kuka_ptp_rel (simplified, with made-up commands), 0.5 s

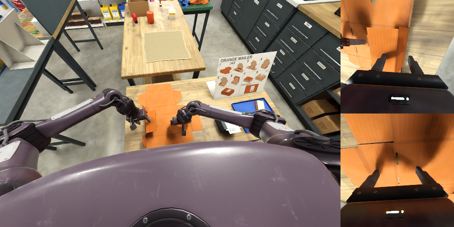R joints 32 36 -71 92 -51 -51 117, 408 -122 16, 23 0 -97, 1 100 0, 104. L joints 51 42 -78 95 -65 -20 131, 419 113 92, 0 -24 -97, 3 97 -24, 62. Torso joints 874. Base. Head -9 63. Camera 112 -9 765, 45 -7 -89, -15 -99 0

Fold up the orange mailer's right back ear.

R: PTP_REL {A1 0.00, A2 0.01, A3 0.11, A4 0.13, A5 -0.22, A6 -0.08, A7 0.14}
L: PTP_REL {A1 20.09, A2 -12.38, A3 -16.28, A4 4.77, A5 -12.96, A6 -2.49, A7 26.59}
L: GRIP(70.0)
SET_torso({t1 -0.8})
